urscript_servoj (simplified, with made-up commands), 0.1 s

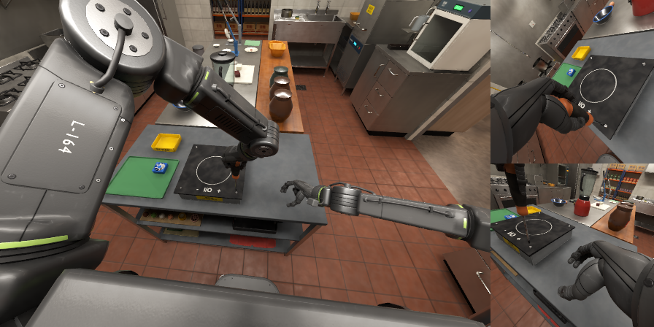R joints 69 63 -107 122 26 -24 89, 418 -118 173, -13 51 -85, 97 25 1, 44, tips 12 11 104, 20 67 105, 5 68 105, -8 34 55, -18 33 50. L joints 119 0 -136 102 99 -77 157, 470 73 271, 0 0 -100, -35 -94 0, 24, tips 14 -19 104, 19 -55 105, 5 -57 105, -9 -36 47, -18 -35 43. Torso joints 916. Base. Head 6 52. Camera 130 5 720, 62 6 -78, 10 -99 0
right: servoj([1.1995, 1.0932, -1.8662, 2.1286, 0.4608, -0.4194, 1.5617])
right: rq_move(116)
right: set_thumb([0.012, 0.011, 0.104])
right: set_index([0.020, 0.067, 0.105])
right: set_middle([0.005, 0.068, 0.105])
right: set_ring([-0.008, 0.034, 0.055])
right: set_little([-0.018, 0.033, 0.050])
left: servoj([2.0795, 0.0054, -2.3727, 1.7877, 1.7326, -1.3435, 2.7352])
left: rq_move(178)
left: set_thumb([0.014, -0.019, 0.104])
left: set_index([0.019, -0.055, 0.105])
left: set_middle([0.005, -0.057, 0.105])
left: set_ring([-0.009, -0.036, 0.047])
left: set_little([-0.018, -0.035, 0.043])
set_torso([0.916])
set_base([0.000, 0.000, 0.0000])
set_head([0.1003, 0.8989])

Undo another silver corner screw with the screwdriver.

right: servoj([1.1967, 1.0910, -1.8639, 2.1290, 0.4571, -0.4228, 1.5645])
right: rq_move(115)
right: set_index([0.020, 0.068, 0.105])
right: set_middle([0.005, 0.067, 0.105])
left: servoj([2.1637, 0.1467, -2.4241, 2.0178, 1.4420, -1.2082, 2.5643])
left: rq_move(226)
left: set_thumb([0.014, -0.039, 0.098])
left: set_index([0.019, -0.048, 0.103])
left: set_middle([0.006, -0.047, 0.101])
left: set_ring([-0.009, -0.035, 0.047])
